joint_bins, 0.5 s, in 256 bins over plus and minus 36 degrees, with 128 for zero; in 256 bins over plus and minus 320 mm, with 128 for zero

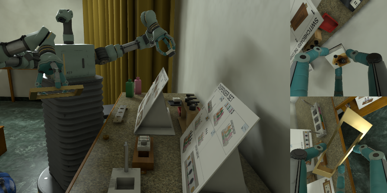R joints 93 51 -72 108 -153 110 21, 606 -298 245, 63 -9 -77, -77 4 -63, 65, tips 0 -39 147, 32 27 149, -32 27 149. L joints 128 65 -92 109 126 -127 23, 497 422 366, 54 26 -80, -49 87 -5, 47, tips 0 27 146, 29 -17 146, -29 -17 146. Torso joints 288. Base. Camera 1407 -564 430, -73 64 -25, 66 76 1

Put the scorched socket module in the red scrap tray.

128 128 128 128 128 128 128 90 128 128 128 128 128 128 128 128 128 128 128 128 128 128 128 128 57 128 128 128 128 128 128 128 128 128 128 128 128 128
